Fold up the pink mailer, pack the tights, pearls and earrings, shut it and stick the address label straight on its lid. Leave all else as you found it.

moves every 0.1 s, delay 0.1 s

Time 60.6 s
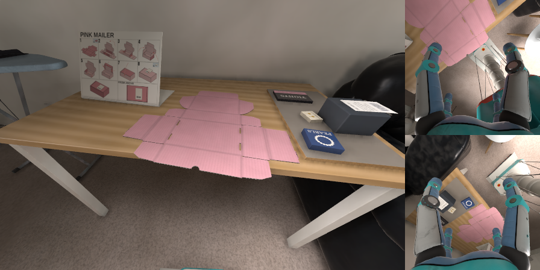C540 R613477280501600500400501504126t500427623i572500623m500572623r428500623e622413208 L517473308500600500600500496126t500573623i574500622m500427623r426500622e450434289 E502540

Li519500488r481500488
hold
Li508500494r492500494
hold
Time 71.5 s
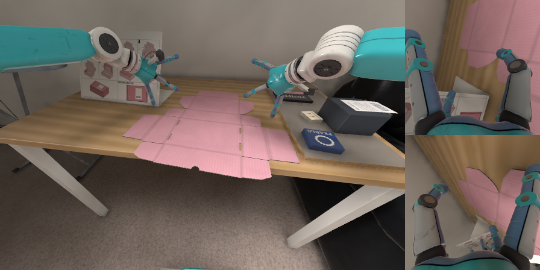C540 R550550361476562575409513460103t500442623i596500608m500558623r404500608e610504268 L465549378553562558566513426103t500558624i596500609m500442624r404500609e404505283 E502540

Rt500505500m500488500 Lt500495500m500511500
Rt500506500m500489500 Lt500494500m500511500
Rt500507500m500488500 Lt500493500m500511500
Rt500508500m500488500 Lt500492500m500512500
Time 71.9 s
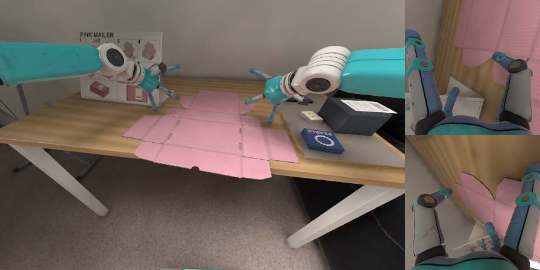C540 R550553361476561575409514460083t500449623i596500608m500545623r404500608e610505268 L465552378553561558566514426083t500551624i596500609m500455624r404500609e405506283 E502540

Rt500508500m500488500 Lt500492500m500512500
Rt500508500m500488500 Lt500492500m500512500
Rt500511500m500487500 Lt500491500m500513500
Rt500512500m500487500 Lt500488500m500513500
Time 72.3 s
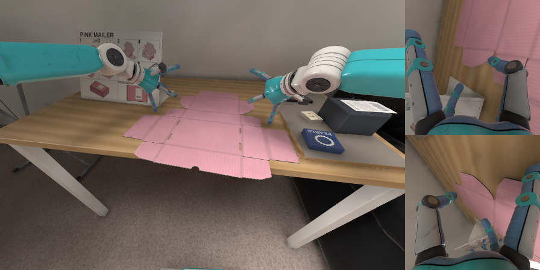C540 R550553361476561575409514460059t500459623i596500608m500531624r404500608e610505268 L465552378553561558566514426059t500542624i596500609m500469624r404500609e405506283 E502540

Rt500512500m500487500 Lt500487499m500513499
Rt500513500m500487500 Lt500487499m500514499
Rt500513500m500493499 Lt500487500m500506500
Rt500513500m500493499 Lt500488500m500506500
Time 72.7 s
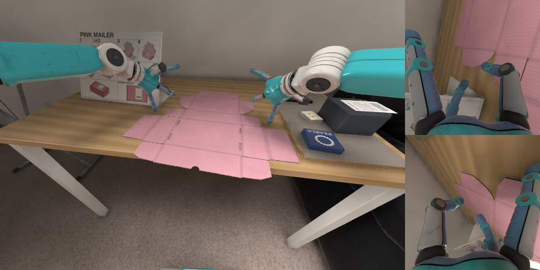C540 R550553361476561575409514460028t500475623i596500608m500516624r404500608e610505268 L465552378553561558566514426029t500526623i596500609m500484623r404500609e405505283 E502540

Rt500512499 Lt500488500m500504500
Rt500506497i499500501m500487495r501500501 Lt500497498m500507497
Rt500502500i500500501m500498500r499500500 Lt500490494i498500501m500519489r502500501
R498500498t500505498m500493496r501500501 L499501499t500497500i500500499m500501500r500500499
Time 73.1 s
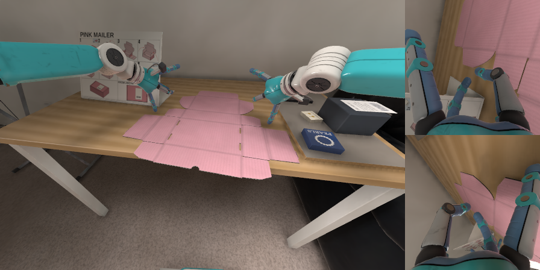C540 R550553361476561575409514460007t500487622i596500609m500507621r404500609e610505268 L465552378553561558566514426011t500515622i596500609m500490622r404500609e405506283 E502540

R495503496t500514493i496500503m500484489r504500503 L498507498t500491496i499500501m500510494r501500501
R494504496t500501500i500500499m500502501r501500500 L498510497t500485491i497500503m500518486r503500503
Rt500503498i500500499m500495497r499500499 L499505498500501500500t500503503i501500499m500493504r499500499
Rt500497503i504500496m500508505r495500496 Lt500504502i499500500m500495503r501500500
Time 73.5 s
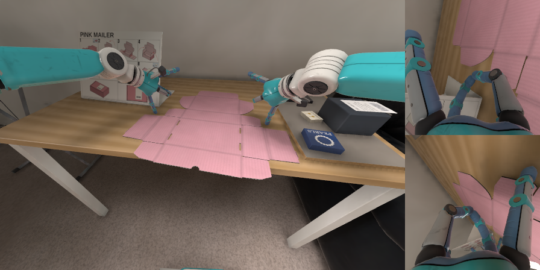C540 R548555360476561575409514460000t500492621i592500612m500504619r408500613e609507267 L464555378553561558566514426000t500507619i594500611m500499617r405500610e405507283 E502540

Rt500501500i504500497m500499500r496500497 L500501499500500500500i499500501r501500501
Rt500498502i506500495m500507503 L500501499t500501502i502500498m500494503r499500499
Ri503500497m500505502r498500498 Lt500500502
R500500499i502500498
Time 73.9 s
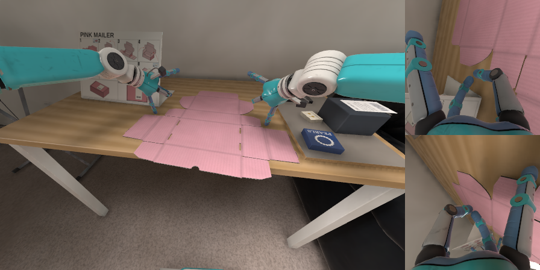C540 R548555360476561575409514460003t500491622i596500609m500507621r405500610e609507267 L464555378553562558566514426006t500511623i595500610m500492622r406500611e406507283 E502540

R500502499 Lr496500497
R500503499 Li502500498r496500496
Ri503500497 Li502500498r495500495
R500501500i502500498 Li504500496
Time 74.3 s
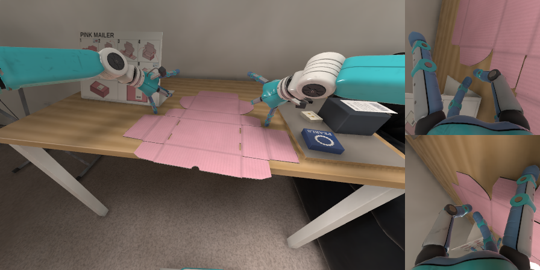C540 R548556360476561575409514460007t500490623i594500610m500510623r404500609e609507267 L464555378553562558565514426008t500511623i592500612m500489623r406500611e406507283 E502540

Lr495500495
Ri503500497
R500501498 L500501498r494500494
R500502497 L500502497
R496503494i504500496 L496503493r494500493
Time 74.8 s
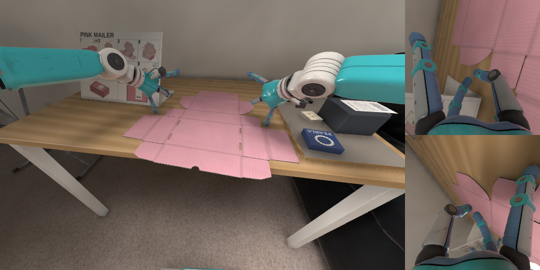C540 R548556360476562575410514460007t500490623i594500611m500510623r404500609e609507267 L464555378553562558565514426008t500511623i592500612m500489623r406500611e405507283 E502540

R488503490500499500500 L489503486500499500500
R481503487500498501500i505500494 L483503480500497500500r493500492
R479503486500498501500i506500494 L482503478
R480503486500498501500i506500494 L482503479499498499500r492500491e474502484
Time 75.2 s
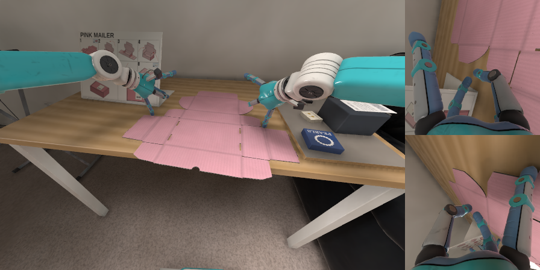C540 R543556356475562575411515458007t500490623i593500611m500510623r404500609e608509267 L459555372551562560567515427008t500511623i592500612m500489623r407500611e396508278 E502540

R479503486500498502500i506500493 L482503479499497499500i502500498r492500491
R479503486500498502500i506500493 L481503479r492500490
R479504486500498501500i506500493 L481503478500498499500i504500496r492500490
R482504488i506500493 L484503482500498500500r492500489
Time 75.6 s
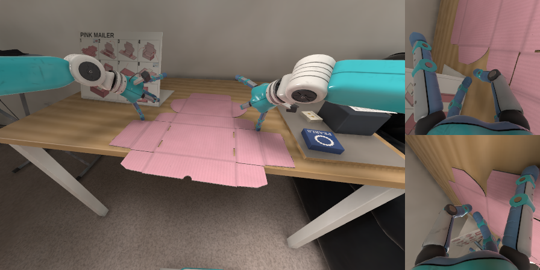C540 R535556351472562573412515454007t500490623i594500610m500510623r404500609e605511267 L452555364550562561569514429009t500511623i591500613m500489623r406500611e386509271 E502540

R489504492500499502500i506500492 Lr492500489
Ri505500492 Lr491500489
Ri505500492 L499503498r491500488
Ri506500492 Lr491500488
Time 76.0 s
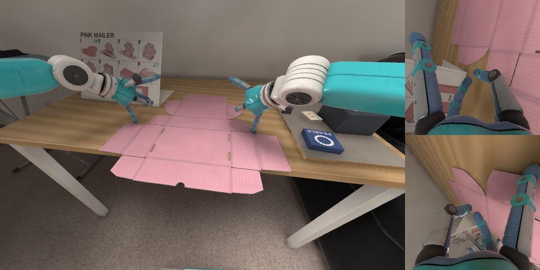C540 R531556349471562573413515453007t500490623i595500609m500510623r404500609e604511267 L449555361549562561570514430009t500511623i592500612m500489623r405500609e384509269 E502540

R499499498i507500491 L501498488500502500500r493500490
R499490498i507500490 L508487469502508503500r493500490
R505484500504499499500i505500492 L515478454505513504500r493500489
R516486505509493492500i501500498 L520478447506516505500r498500497
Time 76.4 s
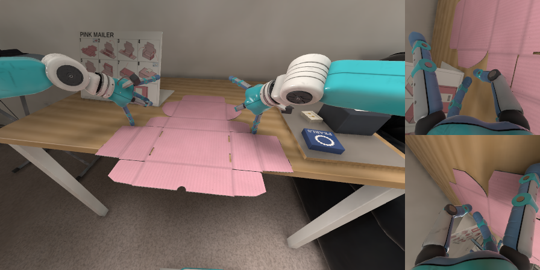C540 R531553349471562573413515453007t500490623i599500606m500510623r404500609e606510267 L452552352552562559564518425009t500511623i592500612m500489623r400500604e378508264 E502540

R524492509512488487500i498500502 L523487446506516505500r503500503e483494485
R527494511513487485500i498500502 L526495447506516505500r505500505
R527494511514487484500 L527498447506516505500i502500498
R527495510514488483500i501500499 L527499447506515505500
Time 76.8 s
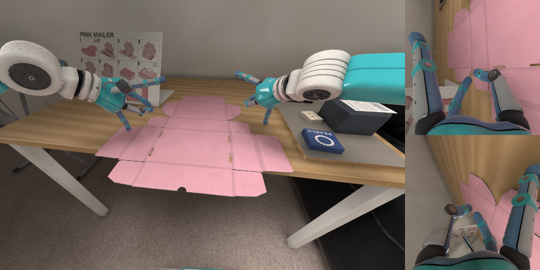C540 R541550353470554578427540444007t500490623i596500609m500510623r404500609e613504266 L462547329560562551543529414009t500511623i592500612m500489623r404500609e373508257 E502540

R527495511514489483500 L527499447506515504500i504500496
R527495511514489483500 L528500446507516503500
R526494511513489483500 L527500447507516503500
R526494510514490483500 L528499447507515503500r498500498
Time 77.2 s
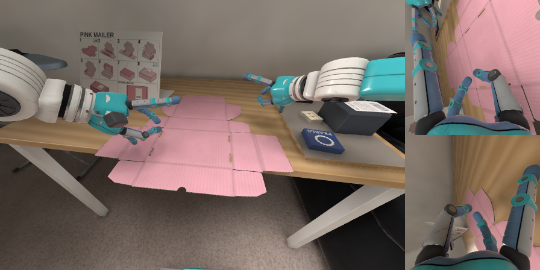C540 R553548358469546583451567445007t500490623i595500609m500510623r404500609e618500264 L474548306567561543521540411009t500511623i592500612m500489623r406500610e373513252 E502540

R526494511514491482500 L525506452508515503500e506513493
R526496511514491482500 L520522462508515503500
R524497514514491482500 L512530476506513502500r498500498
R521501516514492482500 L505526488
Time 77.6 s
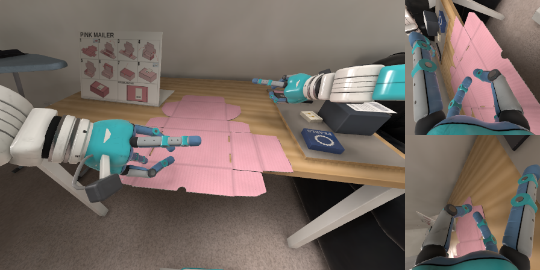C540 R564547363467536587480587456007t500490623i595500609m500510623r404500609e621500262 L483554288573559534499550414009t500511623i592500612m500489623r407500611e375518249 E502540

R512506518515493482500 L501517497r498500498
R502513518515493481500 L500512499500500500500r497500497
R494516517515494481500 L500510500
R489515516514495483500 L500508501r496500496
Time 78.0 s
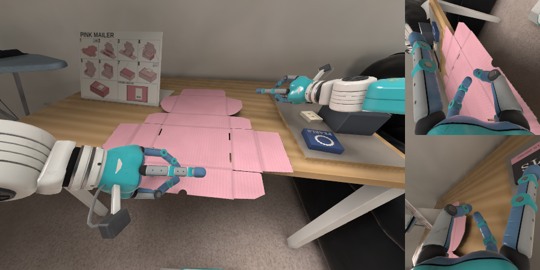C540 R568551371467527590510596475007t500490623i595500609m500510623r404500609e611513261 L484561286574559532496552415009t500511623i592500612m500489623r407500612e376520247 E502540

R487515513512496485500 L500507501
R478513512507498490500 L500504500r495500495
R468510512
R462504514 Lr495500495
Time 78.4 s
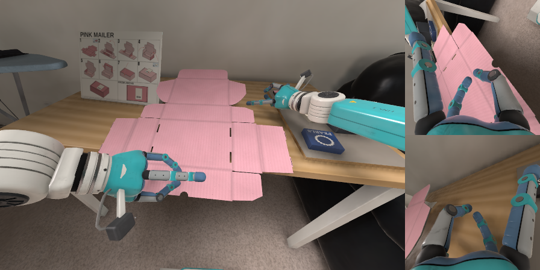C540 R560558377466521592528595489007t500490623i595500609m500510623r404500609e591525261 L484564286574559532496552415009t500511623i592500612m500489623r407500611e377521247 E502540

R464505511500501501500 Lr495500494
R478504499498503507500 Lr494500494
R493503488495505514500 L500498500
R501506487493504521500 L500493499r494500494
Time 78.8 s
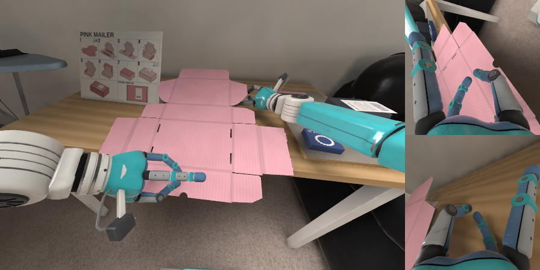C540 R549561379468521592521597486007t500490623i595500609m500510623r404500609e583527262 L484564286574559532496552415009t500511623i592500612m500489623r406500610e377521247 E502540

R501508493493503524500 L499487497501501499500r495500494
R499506497495502516500 L498476493505507495500r495500494
L503467490509513491500i502500498r498500498
L521473503511515489500r500500499
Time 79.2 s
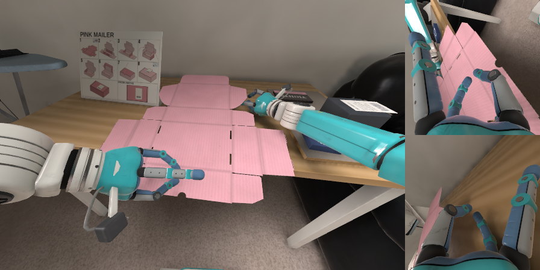C540 R549564376467520592495597477007t500490623i595500609m500510623r404500609e580530260 L484556285579554530493556418009t500511623i592500612m500489623r404500608e373515249 E502540

L539483520512516488500i504500496
L549489529512515488500r499500499
L551491529513514488500r498500498
L551497526513513488500r498500498
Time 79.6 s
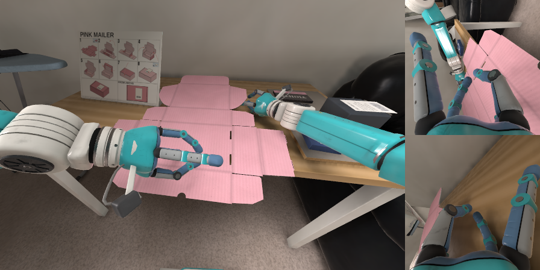C540 R549564376467520592495597477007t500490623i595500609m500510623r404500609e580530260 L501549293592534519487571431009t500511623i592500612m500489623r406500611e387511269 E502540

L548506524512511488500
L530516514508507492500
R500497499 L510523504r498500498
R499492497501498500500 L500524499
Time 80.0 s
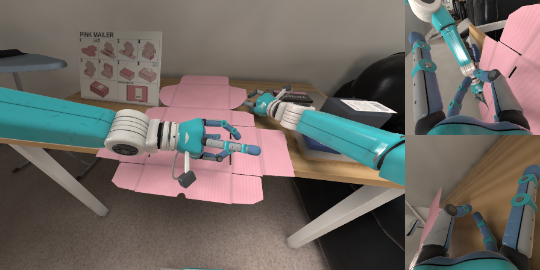C540 R549564376467520592495597477007t500490623i595500609m500510623r404500609e580529260 L517553301598519509489582444009t500511623i592500612m500489623r407500612e403511278 E502540

R498490496501497500500 L499522499r499500499
L499516498r497500497
R499496499500499501500r499500499 L499509498r496500497
Lr495500496
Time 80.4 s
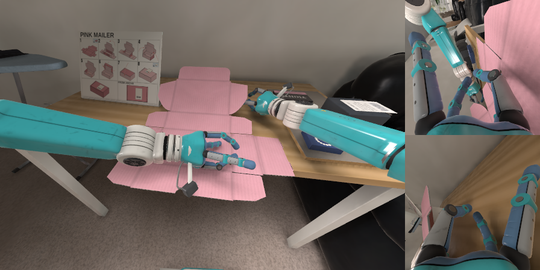C540 R548562375464519591496598478007t500490623i595500609m500510623r404500609e583529260 L517560301598519510489584447009t500511623i592500612m500489623r409500613e405514277 E502540

Lr494500495
Rr498500498
Lr495500495
R498497499499498500500 L499503498i502500498
